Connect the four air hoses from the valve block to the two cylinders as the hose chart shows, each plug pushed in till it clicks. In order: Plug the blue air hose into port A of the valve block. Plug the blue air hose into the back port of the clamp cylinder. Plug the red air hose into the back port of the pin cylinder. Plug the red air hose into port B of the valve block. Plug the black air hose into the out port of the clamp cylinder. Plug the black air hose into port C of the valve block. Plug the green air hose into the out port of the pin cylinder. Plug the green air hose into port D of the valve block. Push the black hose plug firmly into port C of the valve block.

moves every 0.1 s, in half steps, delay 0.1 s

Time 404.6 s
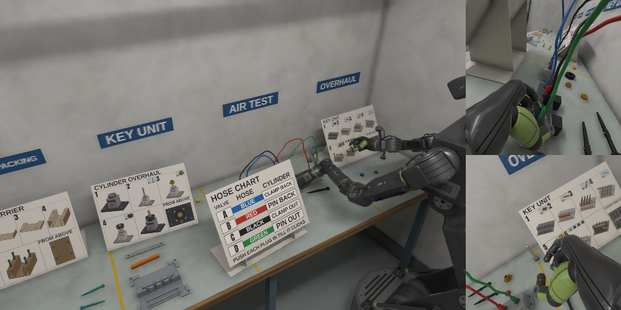C531 R641710606415550517521502598012t517528607i517566608m506544574r490540566l479539560e744705598 L556745580431559543556506582001t522465606i519443607m507455563r490457556l478458551e624711509

hold
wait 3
L501502498t499489494i502511494
L501504498t500499500i500501500
L501504498498498499500t500502500i500498500
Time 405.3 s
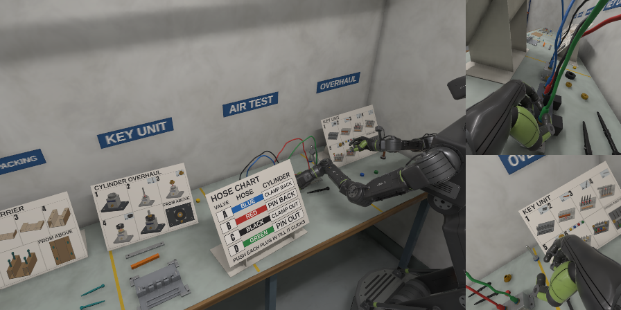C531 R641710606415550517521502598012t517528607i517566608m506544574r490540566l479539560e744705598 L556745580432560542556506582001t522466606i519443608m507455563r490457556l478458551e624711509

L504504495t500504500i499496500
L513498488t499508501i499491500m500501503r500501502l500501501
L527490480t496508501i499491500m500501506r500503503l501502505
L538482474502500501500t496503500i499495500r500502506l500501503
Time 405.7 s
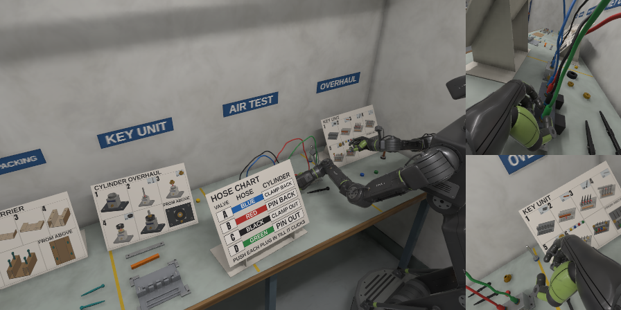C531 R641710606415550517521502598012t517528607i517566608m506544574r490540566l479539560e744705598 L558746579432560541556507583010t522472607i518437608m507456565r490458557l478459552e624712508

L546478469502502501500i500499500m500500506r500501504l501501506
L548470459500512500500t498498499m500500505l500501504
L545460449500524500500m500500505r500500502
L545450440500534500500r500500502e471514392
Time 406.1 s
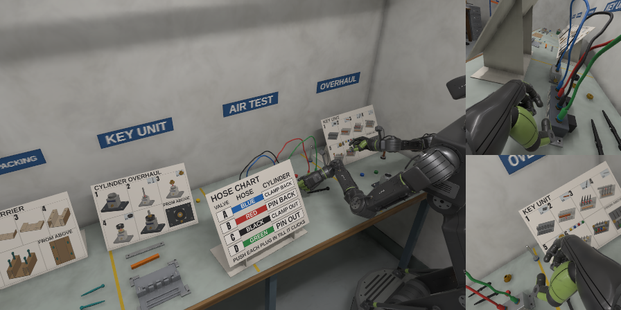C531 R641710606415550517521502598012t517528607i517566608m506544574r490540566l479539560e744705598 L569739570436560548563506577012t518473606i517434608m507456573r490460562l478461558e624719492

L544446436500540500500r500500502l501500501e464502381
L538448429500544500500r500500502l501500501e460486369
L531452424503548499500r500500502e458468359
L525456430503546499500r500500502e458452364
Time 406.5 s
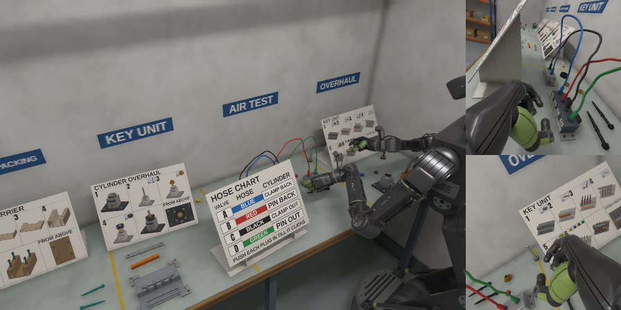C531 R641710606415550517521502598012t517528607i517566608m506544574r490540566l479539560e744705598 L578728556454560566584506554012t517472606i518434608m507456574r490460565l479461559e616716464

L521464440500540500500
L517472457500532500500
L513480471500522500500
L508488486500510500500
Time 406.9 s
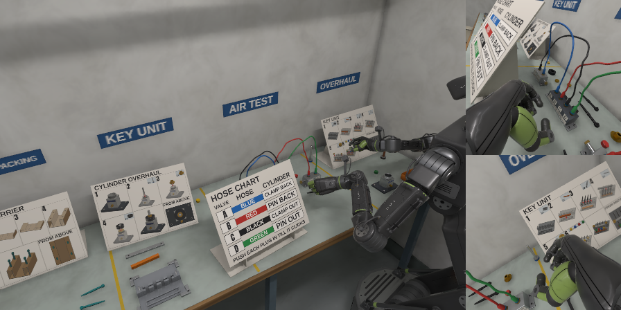C531 R641710606415550517521502598012t517528607i517566608m506544574r490540566l479539560e744705598 L582723548470560574594506533012t517472606i518434608m507456574r490460566l479461559e611707447

hold
hold
hold
L503498499t513493503i499491505m499500505r500500501
Lt535477500i500466510m498489532r500500517l500501506
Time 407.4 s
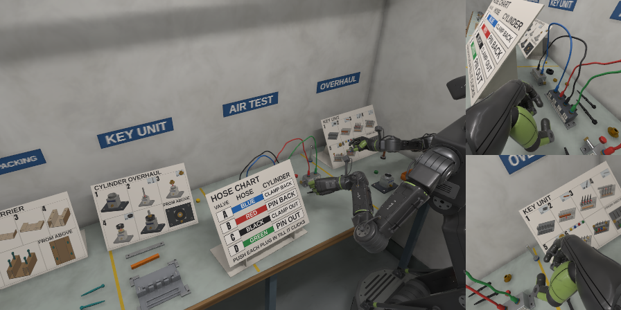C531 R641710606415550517521502598012t517528607i517566608m506544574r490540566l479539560e744705598 L582722547472560575595506531012t517472606i518434608m507456574r490460566l479461559e609704444

Lt546459489i503441502m497446551r496473549l496493529
Lt536446475i506440489m498402530r491422547l487460544
Lt509445467i509457480m500402495r493402517l479425524
Lt490459474i507480485r497424488l483425498
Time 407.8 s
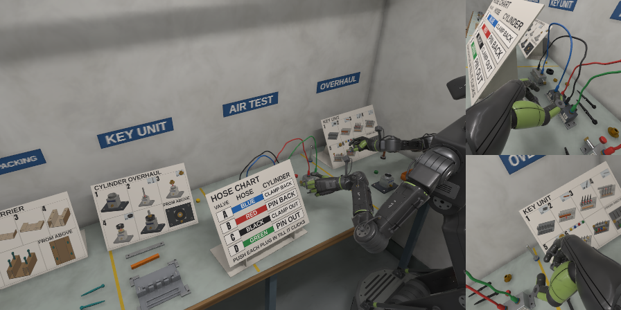C531 R641710606415550517521502598012t517528607i517566608m506544574r490540566l479539560e744705598 L582722546472560575595506531028t565436599i519378613m503408627r486436615l476454589e609704444

Lt488479485i504496497m501488492l494462490
Lt494497500i498508508m500507506r500490491l500489493
Lt498515511i492538525m499547521r500520512l501507504
Lt491530515i491568527m500588500r503571513l507539511
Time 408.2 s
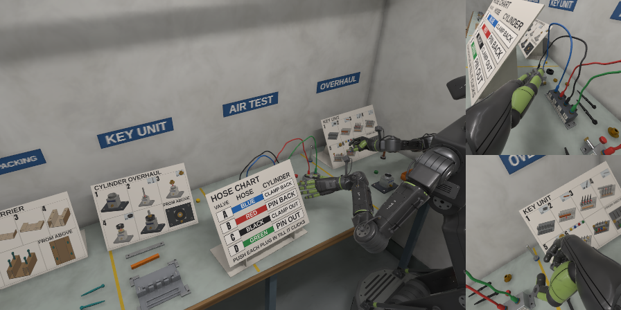C531 R641710606415550517521502598012t517528607i517566608m506544574r490540566l479539560e744705598 L582722546472560575595506531024t558397574i526362602m504354610r483360603l459385593e610704444

Lt478541509i494575516m502592463r507596480l516571492
Lt468543496i499558502m502558453r507575453l516567466
Lt475530494i501527497r504532452l518534457
Lt486517495i501510497r501505477l508506476
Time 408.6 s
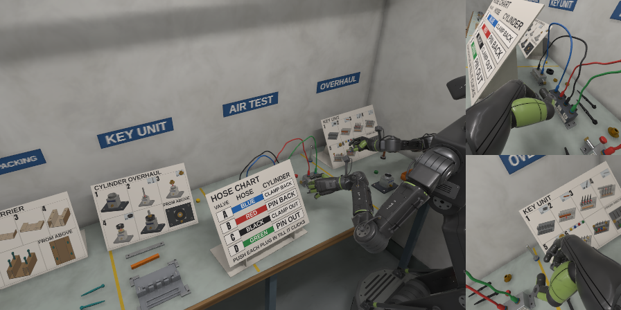C531 R641710606415550517521502598012t517528607i517566608m506544574r490540566l479539560e744705598 L582722546472560575595506531000t537436587i516442627m506454588r489455591l471455587e609704444

Lm501501494r500500492l501500492
L499498502t498503497m501500495l500500497
L489504513499496497500t497503498i500501500
L473512526495492496500
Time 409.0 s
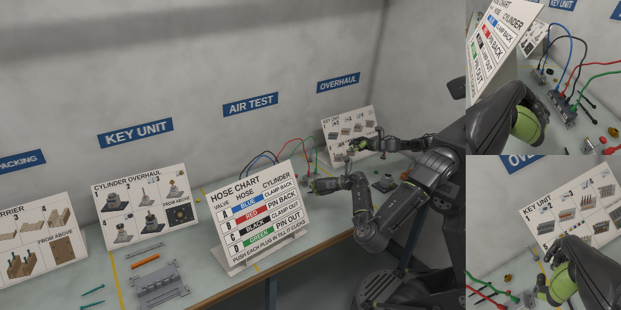C531 R641710606415550517521502598012t517528607i517566608m506544574r490540566l479539560e744705598 L582722547472560575595506531000t523454581i517452624m506457576r490460567l478461561e609705444

L456518541493488495500e494520560
L446522550492484493500e494520573
L441522552492482493500e496518582
L441524552492482493500e498514583
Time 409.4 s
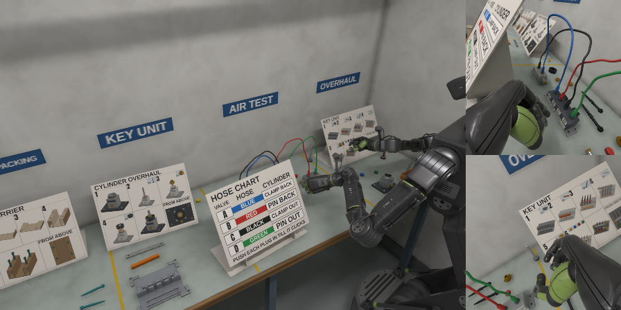C531 R641710606415550517521502598012t517528607i517566608m506544574r490540566l479539560e744705598 L571727556468565569591502541000t521456580i517452625m507457575r490460566l478461560e609710460

L443522549491484495500
L448520546491486495500
L458514537493488495500
L471510525497490497500
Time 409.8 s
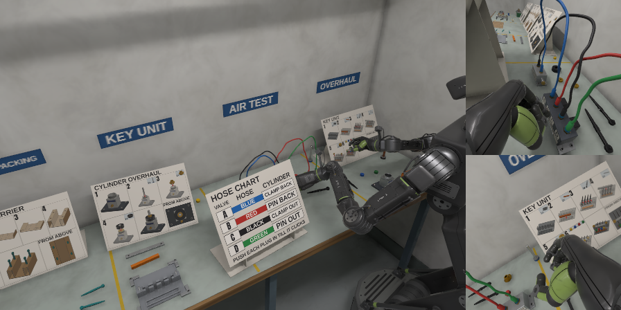C531 R641710606415550517521502598012t517528607i517566608m506544574r490540566l479539560e744705598 L560732565464570562587501550000t521456580i517452625m507457575r490460566l478461560e609711473

L487504512
L497498501500498500500
hold
hold
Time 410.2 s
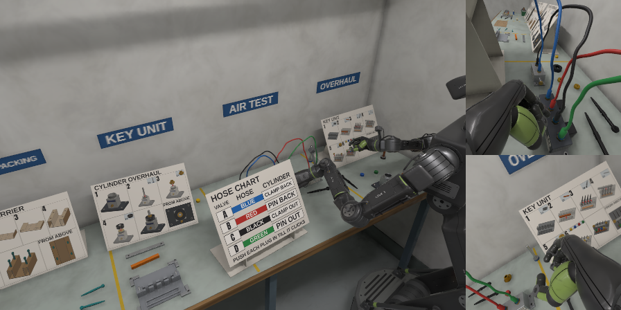C531 R641710606415550517521502598012t517528607i517566608m506544574r490540566l479539560e744705598 L556734568463572559584500553000t521456580i517452625m507457575r490460566l478461560e609711479

L488500515
L475504531
L474504533e494488538
L482504523
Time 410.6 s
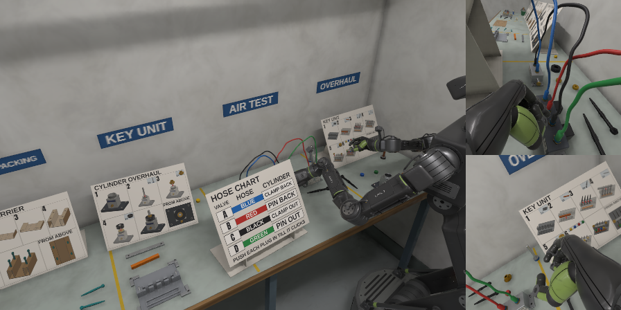C531 R641710606415550517521502598012t517528607i517566608m506544574r490540566l479539560e744705598 L553734571463572559584500554000t521456580i517452625m507457575r490460566l478461560e609710483

L492500510
L499496502
hold
hold
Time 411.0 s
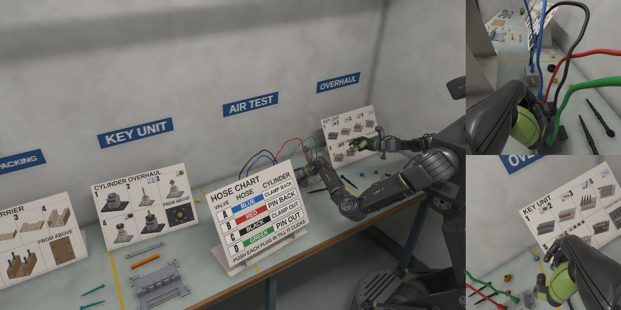C531 R641710606415550517521502598012t517528607i517566608m506544574r490540566l479539560e744705598 L550735574463572559584500554000t521456580i518453624m507457575r490460566l478461560e608709486

hold
L502500501
L502502501i499498500
L502504501
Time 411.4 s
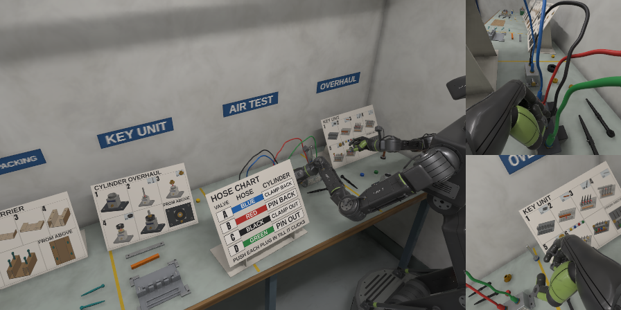C531 R641710606415550517521502598012t517528607i517566608m506544574r490540566l479539560e744705598 L550735575463572559584500554000t521456580i518453624m507457575r490460566l478461560e608709486

L502506501
L502508501i499497501
hold
hold
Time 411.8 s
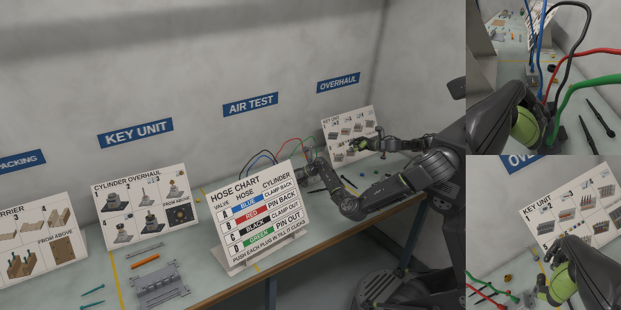C531 R641710606415550517521502598012t517528607i517566608m506544574r490540566l479539560e744705599 L550736575462571559584500554000t521456580i518455624m507457575r490460566l478461560e609709486

Li499495501
Li499495502
hold
hold
Li499495502
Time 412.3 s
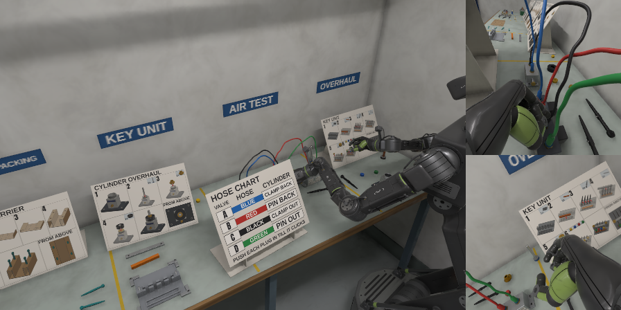C531 R641710606415550517521502598012t517528607i517566608m506544574r490540566l479539560e744705599 L550736575462571559584500554000t521456580i517453624m507457575r490460566l478461560e609709486

L503510499i499494502
L503516499
L503520499
L504524500
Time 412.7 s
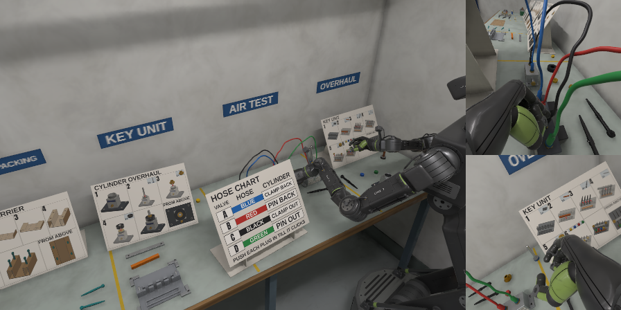C531 R641709606415550517521502598012t517528607i517566608m506544574r490540566l479539560e744705598 L550736574462571559584500554000t521456580i517453624m507457575r490460566l478461560e609709486

L504524500i498494502
L504524500
L504522501i498494502
L503516503
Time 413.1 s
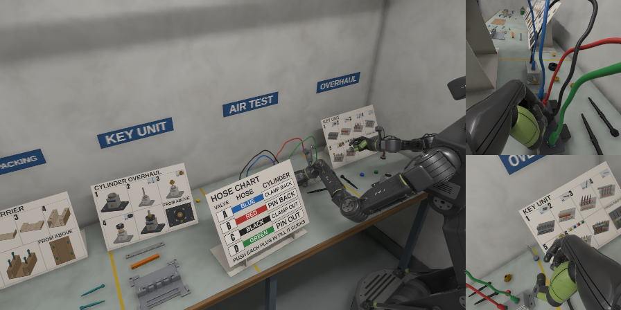C531 R641710606415550517521502598012t517528607i517566608m506544574r490540566l479539560e744705599 L550740574462572559584500554000t521456580i516447626m507457575r490460566l478461560e610710486

L504508500i499499500
L506508496i500503499
L506510496i500505499
L505512498i501507498
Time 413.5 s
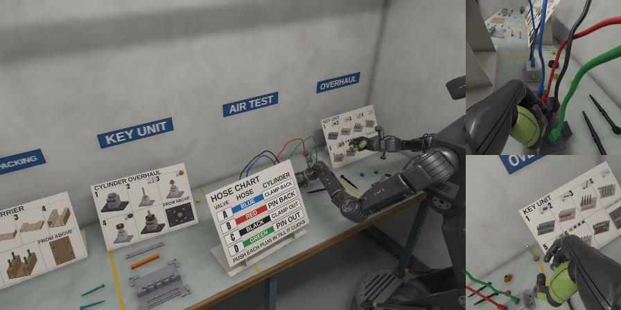C531 R641710606415550517521502598012t517528607i517566608m506544574r490540566l479539560e744705599 L550742574463572559584500554000t521456580i516445626m507457575r490460566l478461560e610710486

L502512501
L501512503i500504499
L505512504500500500500i500503499
L507514503i500503499
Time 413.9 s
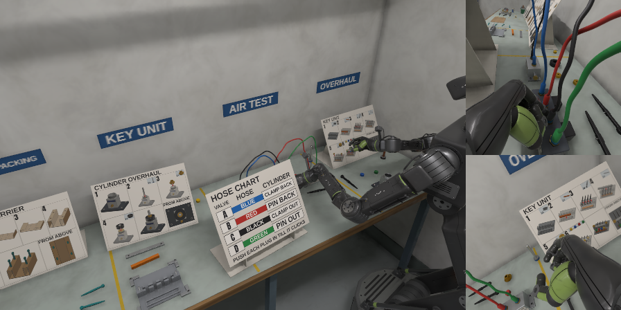C531 R641710605415550517521502598012t517528607i517566608m506544574r490540566l479539560e744705599 L550745573462572559584500554000t521456580i516447626m507457575r490460566l478461560e611711486

L506516502
L504516501i500504499
L504518501i500505499
L506522502i501505498
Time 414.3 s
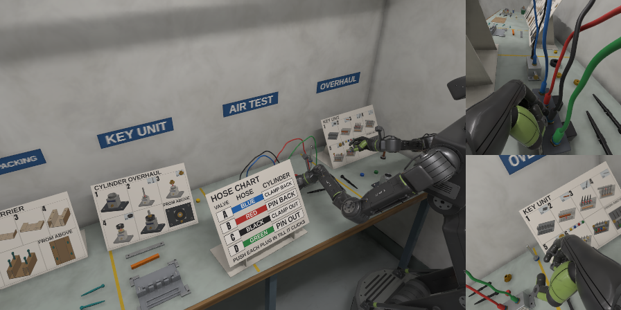C531 R641709605415550517521502598012t517528607i517566608m506544574r490540566l479539560e744705598 L549745573461571559584501554000t521456580i517449625m507457575r490460566l478461560e611711486

Li501506498
L509522504i500504499
Li501506498
Li501506498
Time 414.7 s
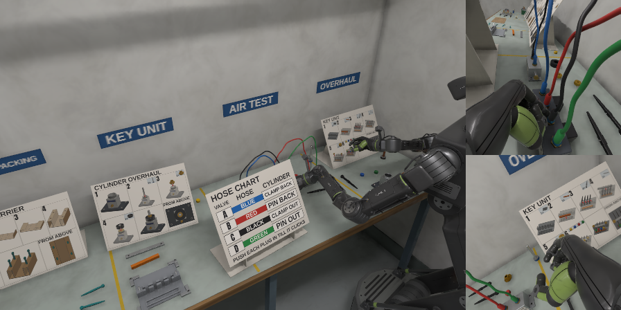C531 R641709605415550517521502598012t517528607i517566608m506544574r490540566l479539560e744705599 L549746573461571559584501555000t521456580i517451625m507457575r490460566l478461560e611712486

L509520504i501506498
L502500501500500500500
L505502498499502497500
L506496496
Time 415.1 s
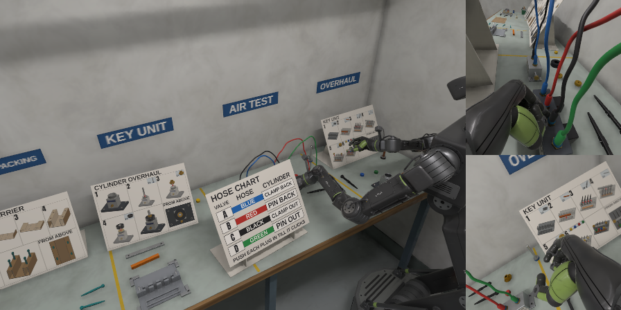C531 R641710606415550517521502598012t517528607i517566608m506544574r490540566l479539560e744705599 L548746572461571559584501555000t521456580i518453624m507457575r490460566l478461560e611712485

L507484494
L504468495498500499500i500503499
L502454494
L503452497
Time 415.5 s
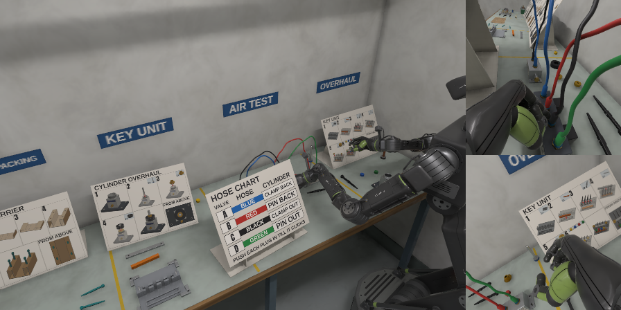C531 R641710606415550517521502598012t517528607i517566608m506544574r490540566l479539560e744705599 L549742572462572558584500554000t521456580i518455623m507457575r490460566l478461560e610711484

L506460502i500498501
L510470508
L514482509
L512492507i499498501
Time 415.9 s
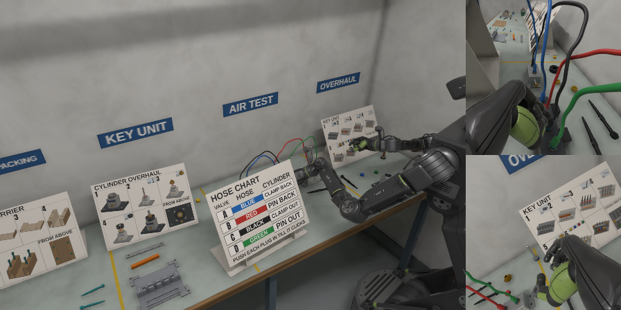C531 R641710606415550517521502598012t517528607i517566608m506544574r490540566l479539560e744705599 L551734573462572558584500554000t521456580i518454624m507457575r490460566l478461560e609710485

L507496503
L504496501
hold
hold
L501500503
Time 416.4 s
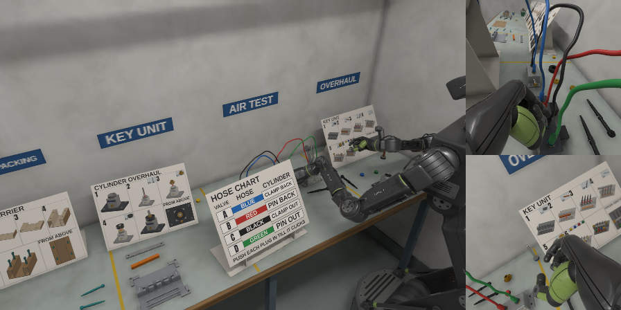C531 R641710606415550517521502598012t517528607i517566608m506544574r490540566l479539560e744705599 L551734573462572558584500554000t521456580i517452625m507457575r490460566l478461560e609710485

L501502509501500498500
L501502509
L500504504
L501506503e497496503
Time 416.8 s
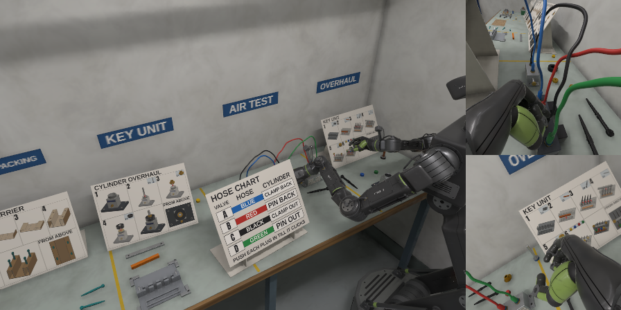C531 R641710606415550517521502598012t517528607i517566608m506544574r490540566l479539560e744705598 L551735575463572559584499554000t521456580i517452624m507457575r490460566l478461560e610710487

L502508501
L503508499500500500500
L504510500
L504512500
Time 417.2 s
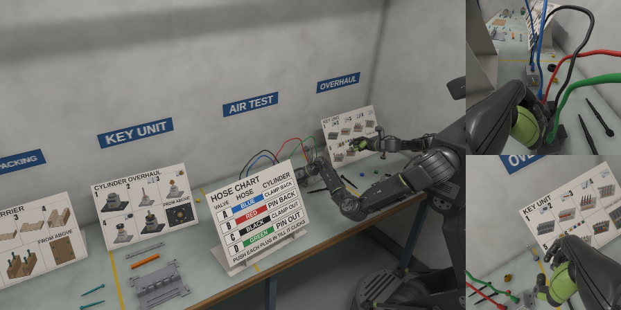C531 R641710606415550517521502598012t517528607i517566608m506544574r490540566l479539560e744705598 L551736575462571559584500554000t521456580i517453624m507457575r490460566l478461560e609710486

L504512500
hold
hold
Li500501500
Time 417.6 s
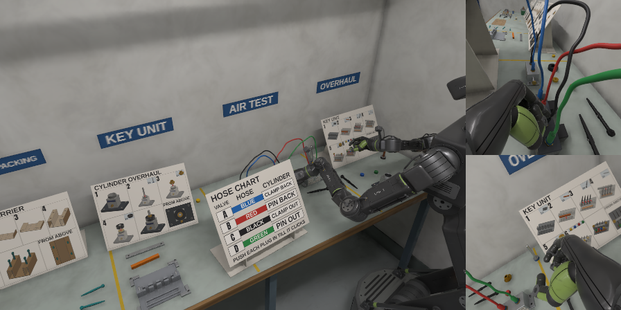C531 R641710606415550517521502598012t517528607i517566608m506544574r490540566l479539560e744705598 L551736574462571559584500554000t521456580i517453624m507457575r490460566l478461560e610710486

L506504502i500501500
L505498504i500499500
L502494505
L501494509i500499500
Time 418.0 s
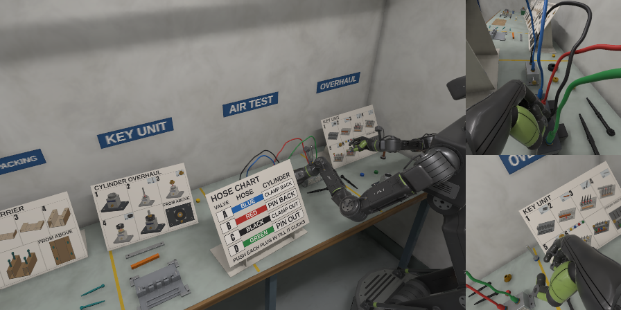C531 R641710606415550517521502598012t517528607i517566608m506544574r490540566l479539560e744705599 L551736575462572559584500554000t521456580i517452625m507457575r490460566l478461560e610710487

L501496509i500498501
L502498507i500497501
L500500506i500498500
L500504504i500503499
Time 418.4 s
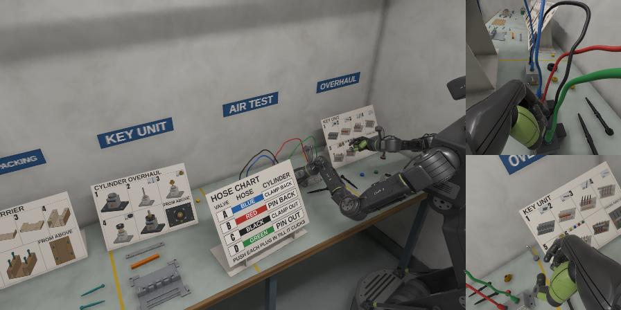C531 R641709606415550517521502598012t517528607i517566608m506544574r490540566l479539560e744705599 L551736576463572558584500554000t521456580i517450625m507457575r490460566l478461560e610710488

L501508503
L503510503
L503510503i500501499
hold
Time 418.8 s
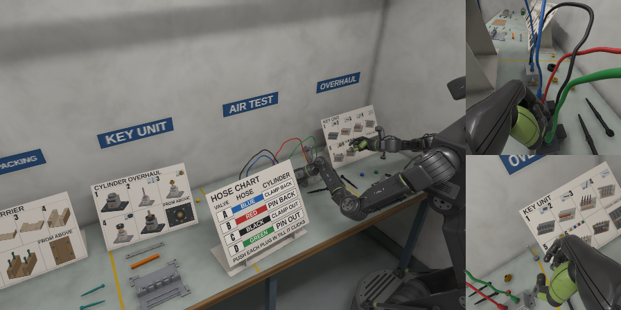C531 R641709605415550517521502598012t517528607i517566608m506544574r490540566l479539560e744705599 L551736575462571559584500554000t521456580i517452624m507457575r490460566l478461560e610710488

hold
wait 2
L506512502
L506514500
L505516498
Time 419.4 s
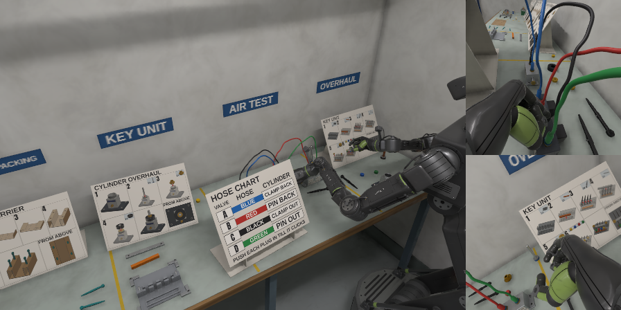C531 R641710606415550517521502598012t517528607i517566608m506544574r490540566l479539560e744705599 L551736575462571559584500554000t521456580i518454624m507457575r490460566l478461560e610710487

L505518498
L506520496
L506522496
L505520498
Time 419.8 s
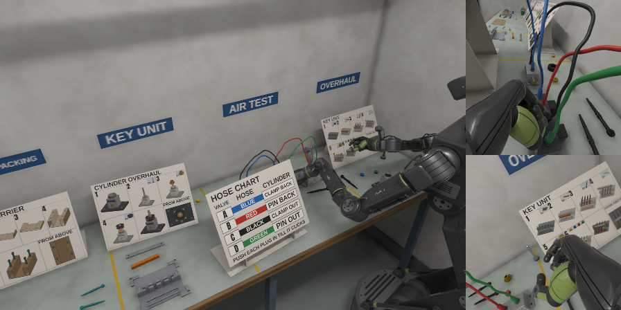C531 R641710606415550517521502598012t517528607i517566608m506544574r490540566l479539560e744705599 L551738574462571559584500554000t521457580i518455623m507457575r490460566l478461560e610711486

L504514501i499497501
Li499496501
hold
Li499496502
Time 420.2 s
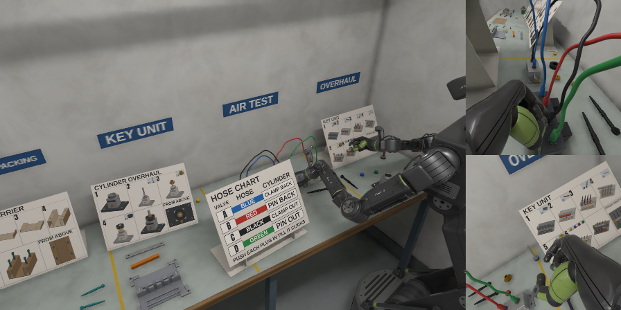C531 R641710606415550517521502598012t517528607i517566608m506544574r490540566l479539560e744705599 L551740574462572559584500554000t521456580i518454624m507457575r490460566l478461560e611711486

Li499495502
hold
Li499497501
Li499497501
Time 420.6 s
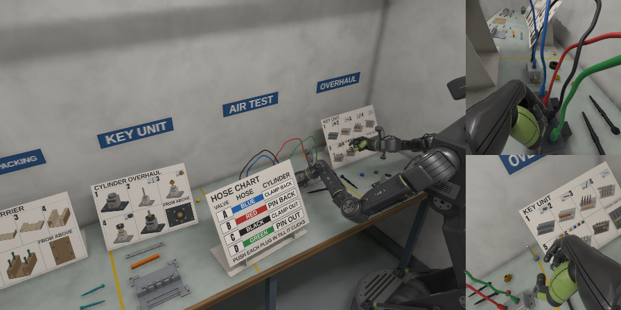C531 R641710606415550517521502598012t517528607i517566608m506544574r490540566l479539560e744705599 L551740574462572559584500554000t521456580i517451625m507457575r490460566l478461560e611711486

Li500498501
L502502501
L506500490502502501500i500499500
L513498477504506501500
L514498469509514504500
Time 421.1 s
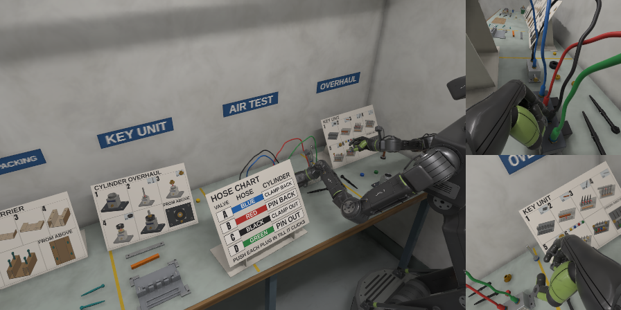C531 R641710606415550517521502598012t517528607i517566608m506544574r490540566l479539560e744705599 L552740573463571559584500554000t521456580i517450625m507457575r490460566l478461560e611711484

L513496466513522505500i500503499e488498425
L513496471513522505500i500504499e489492429
L510496478511518504500
L506496490507510503500i500501500
